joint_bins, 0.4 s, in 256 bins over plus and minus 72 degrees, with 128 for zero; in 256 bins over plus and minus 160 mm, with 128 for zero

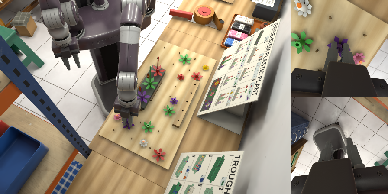R joints 14 -16 13 143 1 31 -4, 270 -240 134, 14 -3 -99, -19 -98 0, 32. L joints -31 65 -13 69 3 43 -9, 572 -125 36, 21 -16 -97, -61 -79 0, 13. Torso joints 647. Camera 937 -208 873, -46 21 -87, 43 90 -1

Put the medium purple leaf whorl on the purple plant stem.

128 128 128 128 128 128 128 85 128 124 127 129 127 132 131 1 128
